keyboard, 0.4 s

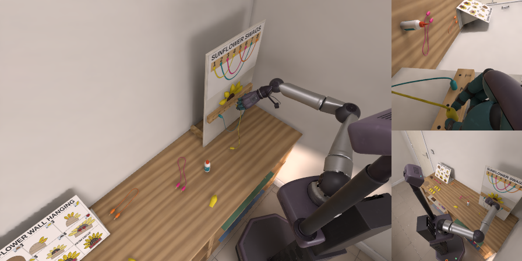R 249 977 944, -48 74 47, -69 0 -72, 4, tips 15 33 124, 16 61 125, 6 44 68, -10 41 60, -21 40 55. Base. Camera 2096, 0 79 62, 100 1 0

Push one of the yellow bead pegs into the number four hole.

> a13 f36 w14 k1 q1 l1 x4
